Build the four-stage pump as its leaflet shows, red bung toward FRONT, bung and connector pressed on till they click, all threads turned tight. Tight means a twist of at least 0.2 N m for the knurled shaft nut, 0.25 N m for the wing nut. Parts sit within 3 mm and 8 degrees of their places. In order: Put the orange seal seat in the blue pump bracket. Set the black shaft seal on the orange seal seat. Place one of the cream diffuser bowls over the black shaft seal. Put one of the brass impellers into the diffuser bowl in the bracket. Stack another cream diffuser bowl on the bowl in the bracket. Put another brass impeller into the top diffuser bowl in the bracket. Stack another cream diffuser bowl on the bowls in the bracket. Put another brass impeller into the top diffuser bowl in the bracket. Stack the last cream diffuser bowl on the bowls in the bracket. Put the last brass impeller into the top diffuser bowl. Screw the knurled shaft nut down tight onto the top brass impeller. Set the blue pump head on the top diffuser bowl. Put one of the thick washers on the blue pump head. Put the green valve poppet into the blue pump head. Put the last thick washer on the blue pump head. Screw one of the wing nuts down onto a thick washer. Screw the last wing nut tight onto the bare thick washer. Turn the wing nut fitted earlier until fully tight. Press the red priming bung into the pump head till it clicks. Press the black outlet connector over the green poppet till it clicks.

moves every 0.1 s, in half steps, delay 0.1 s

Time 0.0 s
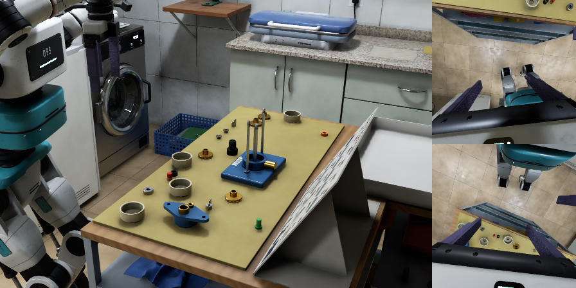C525 R426612586500600500520500598128e390558521 L415621646500600500480500402128e422565720

hold
B504500500
B515500500
B529500500
B541500500
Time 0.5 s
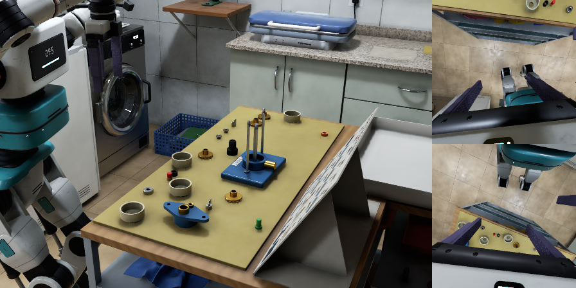C525 R428611585500600500520500598128e392558521 L417620646500600500480500402128e425565719

B551500500
B557500500
B559500500
B557500500
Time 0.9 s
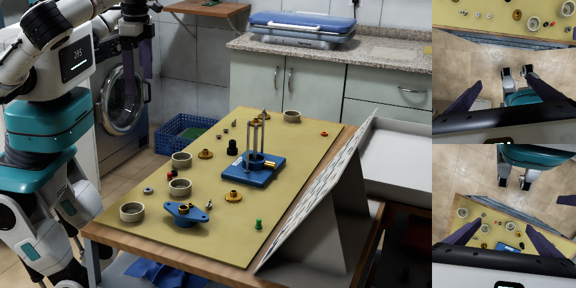C525 R453612580500600500520500598128e413558516 L442621640500600500480500402128e446565715

B551500500
B543500499
B531500499
B518500500
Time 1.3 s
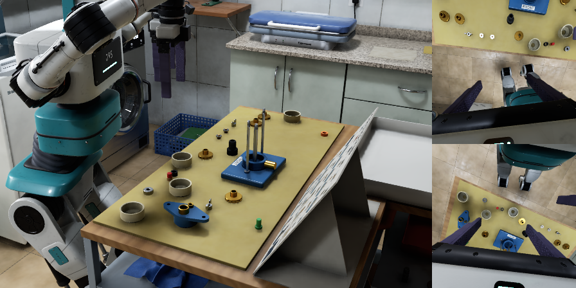C525 R475612575500600500520500598128e436558512 L464621636500600500480500402128e469565710

B505500499
B499500491
B499500479
B500500467
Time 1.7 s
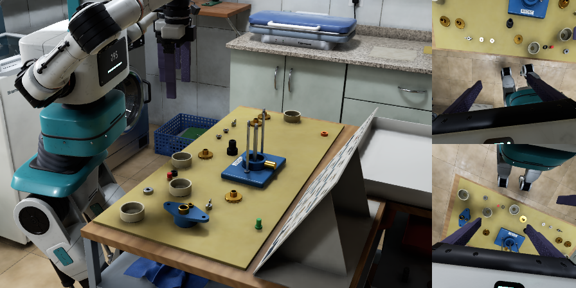C525 R476612574500600500522500597128e439558510 L466621634500600500478500402128e474565709

B500500456
R498500498 L500500498 B501500447
B501500439
B500500433
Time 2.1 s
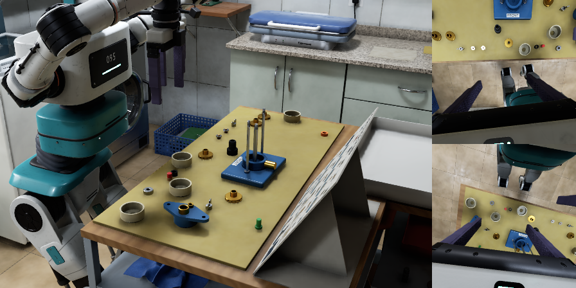C525 R469612562500600500536500593128e425558505 L468621623500600500464500407128e486565697

B500500428
B500500426
B500500426
B500500427
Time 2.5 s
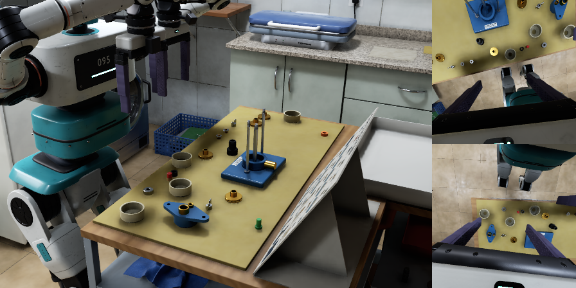C525 R456612546500600500556500583128e400558500 L468621606500600500444500417128e502565674

B500500431
B500500437
B500500444
B500500453
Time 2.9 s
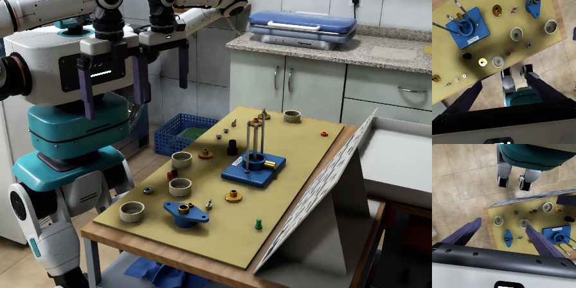C525 R440612534500600500572500569128e376558501 L465621590500600500428500431128e512565649

B500500464
B500500475
B500500487
R502500500 L500500502
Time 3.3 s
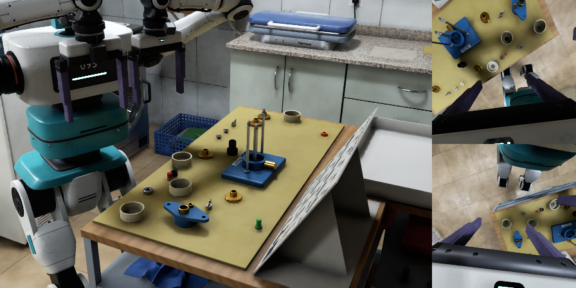C525 R431612530500600500579500562128e362558504 L462621583500600500421500438128e516565635

hold
hold
R500500500
hold
hold
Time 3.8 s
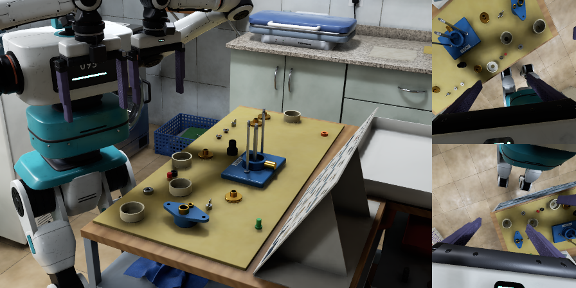C525 R432612529500600500579500561128e362558504 L462621583500600500421500438128e516565634

L524502498500480500460
L550504499500460500460
L576506499500454500460
L594506498500454500500
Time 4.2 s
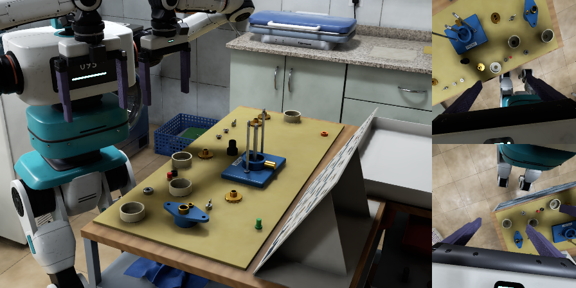C525 R432612529500600500579500561128e362558504 L467621583500600500431500427128e517567638

L602506500500454500460e509528548
L604506502500454498460e507526546
L606506504500454498460e505526540
L606508506500454498460e503524534
